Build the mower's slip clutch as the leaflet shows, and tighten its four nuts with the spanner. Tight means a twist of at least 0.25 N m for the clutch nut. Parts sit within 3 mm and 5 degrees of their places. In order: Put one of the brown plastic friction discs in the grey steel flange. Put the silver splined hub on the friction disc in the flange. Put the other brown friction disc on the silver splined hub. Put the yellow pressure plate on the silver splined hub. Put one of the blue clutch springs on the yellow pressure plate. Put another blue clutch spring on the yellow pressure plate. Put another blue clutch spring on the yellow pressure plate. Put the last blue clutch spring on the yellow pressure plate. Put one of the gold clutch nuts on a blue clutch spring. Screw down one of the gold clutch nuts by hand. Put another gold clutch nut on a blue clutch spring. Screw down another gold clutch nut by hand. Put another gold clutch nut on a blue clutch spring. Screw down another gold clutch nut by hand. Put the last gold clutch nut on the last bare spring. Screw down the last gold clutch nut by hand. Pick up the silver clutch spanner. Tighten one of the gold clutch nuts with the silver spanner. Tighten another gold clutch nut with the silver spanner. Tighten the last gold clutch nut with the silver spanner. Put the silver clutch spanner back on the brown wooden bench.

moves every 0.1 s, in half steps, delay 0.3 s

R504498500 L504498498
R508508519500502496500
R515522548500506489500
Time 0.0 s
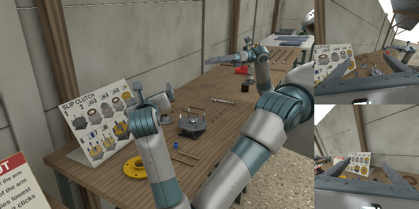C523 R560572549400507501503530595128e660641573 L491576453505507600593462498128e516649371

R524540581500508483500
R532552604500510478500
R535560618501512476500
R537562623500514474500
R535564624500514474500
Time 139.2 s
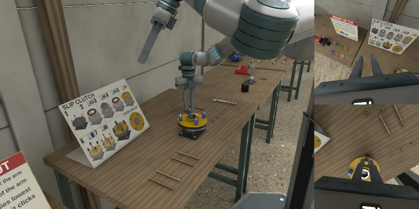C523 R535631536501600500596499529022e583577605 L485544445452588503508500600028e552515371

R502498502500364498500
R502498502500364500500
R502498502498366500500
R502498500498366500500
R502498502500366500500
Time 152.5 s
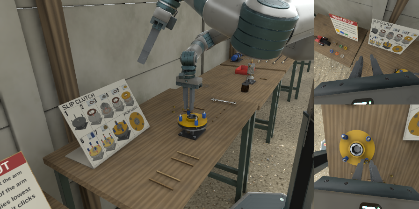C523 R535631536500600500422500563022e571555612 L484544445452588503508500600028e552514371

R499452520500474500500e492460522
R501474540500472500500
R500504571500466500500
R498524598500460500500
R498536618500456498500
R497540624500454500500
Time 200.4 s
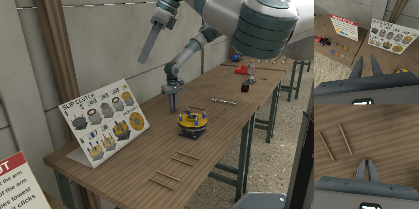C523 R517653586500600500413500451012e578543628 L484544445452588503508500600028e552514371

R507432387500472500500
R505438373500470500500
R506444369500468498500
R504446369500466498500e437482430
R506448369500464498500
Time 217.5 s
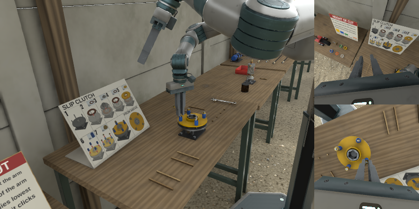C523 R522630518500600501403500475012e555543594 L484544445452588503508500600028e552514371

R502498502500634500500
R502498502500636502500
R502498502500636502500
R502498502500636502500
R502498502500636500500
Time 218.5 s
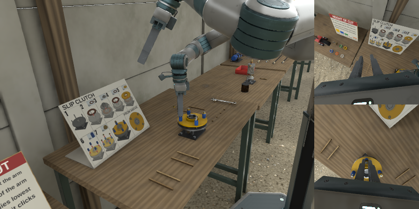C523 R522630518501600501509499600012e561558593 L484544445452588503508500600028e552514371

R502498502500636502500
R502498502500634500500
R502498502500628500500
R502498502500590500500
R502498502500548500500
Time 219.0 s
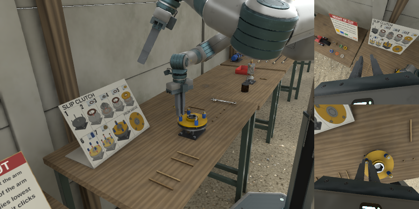C523 R522630518500600500593500537012e567568590 L484544445452588503508500600028e552514371

hold
hold
hold
R502498502500500500510
hold
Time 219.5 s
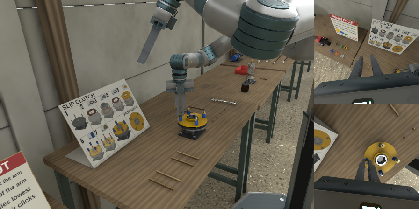C523 R522630518501600500600499497012e569572588 L484544445452588503508500600028e552514371

hold
hold
R504498501500492500500
R504498501500456500500
R502498502500412500500
R500498502500380500500
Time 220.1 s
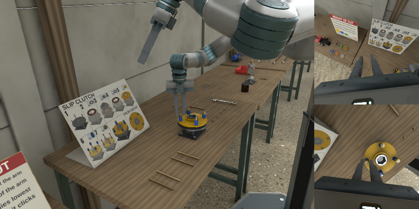C523 R522630518501600500600499498022e569572588 L484544445452588503508500600028e552515371

R502498502500368500500
R502498502498366500500
R502498502498364500500
R503498504500364500500
R502498502500364500500
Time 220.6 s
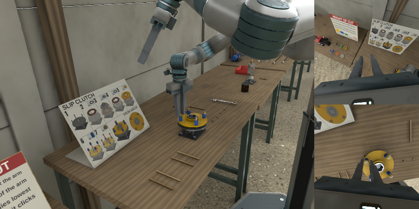C523 R522631518500600501571499570022e565564591 L484544445452588503508500600028e552515371

R502498502500366498500
R502498502500366498500
R502498502500364498500
R502498502498364500500
R502496502498364500500
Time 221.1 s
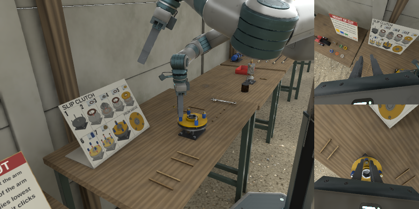C523 R522631518500600501479499598022e560555593 L484544445452588503508500600028e552515371

R502498502500366500500
R502498502500364500500
R502498500500364500500
R504498501500364498500
R502498502500366498500
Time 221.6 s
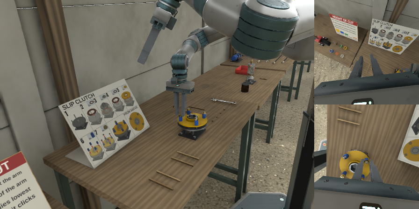C523 R522631518499600501406499534022e556548594 L484544445452588503508500600028e552515371

R502498502500366498500
R502498502500364500500
R502498500500364500500
R502496502500364500500
R502496500500364500500
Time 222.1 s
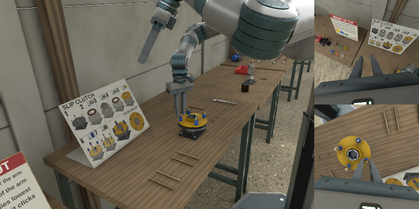C523 R522631518500600500421500439022e554541593 L484544445452588503508500600028e552515371

R502498502500364500500
R504498501500364500500
R502498502500372500500
R504498501500410498500
R502498502
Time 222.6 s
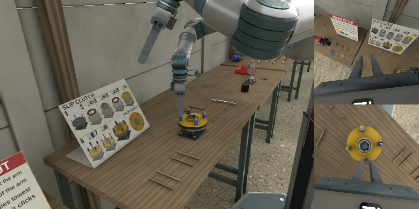C523 R522630518499600500510500400022e551535593 L484544445452588503508500600028e552515371

R502498502500486500500
hold
R502498502
R502498502500500500487
hold
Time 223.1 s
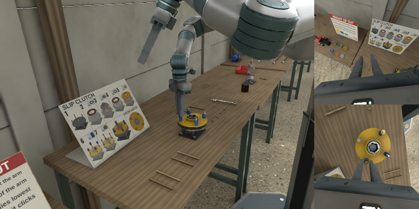C523 R522630518500600500547500412022e551532592 L484544445452588503508500600028e552515371

R502500502
hold
R502500502500508500496
R502500502500544500500e502506500
R502500502500588500500
R502500502500620500500
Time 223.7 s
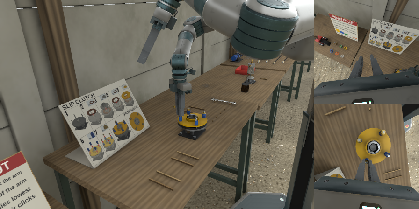C523 R522630518500600500547500412012e551532592 L485544445452588503508500600028e552514371

R502500502500632500500
R502500502500634502500
R502500502500636502500
R502500502500636502500
R502500502498636500500
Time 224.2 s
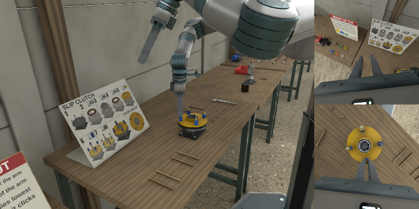C523 R522631518500600500470500405012e552536593 L484544445452588503508500600028e552514371

R502498502498636500500
R502498502498636500500
R502498502500636500500
R502498502500634500500e510528496
R502498502500636500500
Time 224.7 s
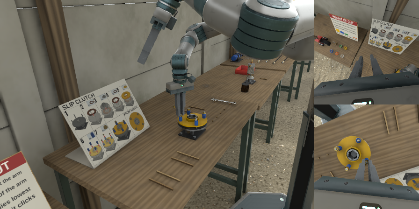C523 R522631518500600500403500475012e555543594 L484544445452588503508500600028e552514371

R502498502500636502500
R502498502500636502500
R502498502500634502500
R502498502500634500500
R502498502500636500500
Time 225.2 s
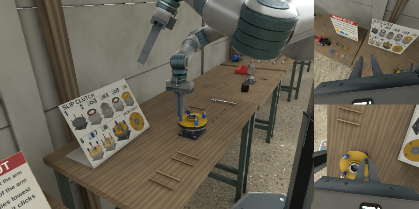C523 R522631518500600501427500568012e558550594 L484544445452588503508500600028e552514371

R502498502500636500500
R502498502500636502500
R502498502500636502500
R502498502500636500500
R502498502500636500500
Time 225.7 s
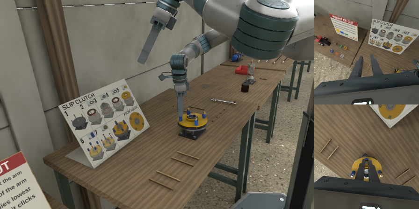C523 R522631518501600501519499598012e562559592 L484544445452588503508500600028e552514371

R502498502500636500500
R502498502500636502500
R502498502500628502500
R502498502500590500500
R502498502500548500500
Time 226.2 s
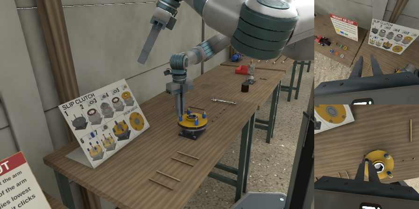C523 R522631518501600500593499536012e567568590 L484544445452588503508500600028e552514371

hold
hold
hold
R502498502500498500510
hold
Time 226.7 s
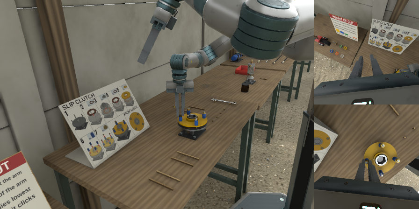C523 R522631518501600500600499497012e569572588 L484544445452588503508500600028e552514371

hold
hold
R502498502498494500500
R502498502498456500500
R502498502500412500500
R502498502500380500500
